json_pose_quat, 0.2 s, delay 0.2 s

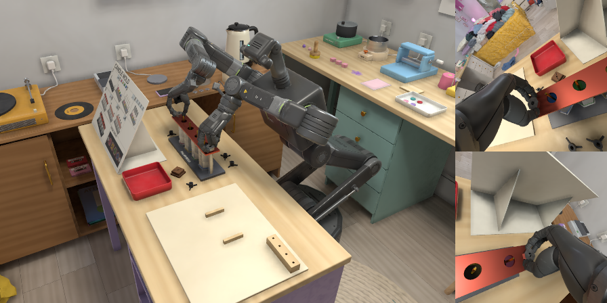R 523 -147 129, 0 1 -100, 76 -65 0, 21, tips 15 29 124, 24 64 125, 6 66 125, -10 43 56, -22 42 51. L 521 124 131, 0 0 -100, -99 -12 0, 20, tips 15 -30 124, 24 -65 125, 5 -65 125, -10 -42 56, -22 -41 51. Base. Camera 1010 1127 878, -40 -72 -57, -87 48 0
{"right": {"position": [0.523, -0.147, 0.129], "rotation": [0.003, -0.907, -0.421, -0.001], "gripper": 0.021, "thumb": [0.015, 0.029, 0.124], "index": [0.024, 0.064, 0.125], "middle": [0.006, 0.066, 0.125], "ring": [-0.010, 0.043, 0.056], "little": [-0.022, 0.042, 0.051]}, "left": {"position": [0.521, 0.124, 0.131], "rotation": [0.001, -0.750, 0.662, 0.002], "gripper": 0.020, "thumb": [0.015, -0.030, 0.124], "index": [0.024, -0.065, 0.125], "middle": [0.005, -0.065, 0.125], "ring": [-0.010, -0.042, 0.056], "little": [-0.022, -0.041, 0.051]}, "base": [0.000, 0.000, 0.000]}

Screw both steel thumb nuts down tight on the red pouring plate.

{"right": {"position": [0.522, -0.148, 0.129], "rotation": [-0.001, -0.998, -0.068, 0.000], "gripper": 0.005, "thumb": [0.017, 0.053, 0.116], "index": [0.022, 0.054, 0.122], "middle": [0.006, 0.054, 0.120]}, "left": {"position": [0.521, 0.124, 0.130], "rotation": [-0.001, -0.459, 0.888, -0.001], "gripper": 0.005, "thumb": [0.017, -0.055, 0.115], "index": [0.022, -0.052, 0.121], "middle": [0.005, -0.054, 0.120], "ring": [-0.010, -0.043, 0.055], "little": [-0.022, -0.042, 0.051]}}
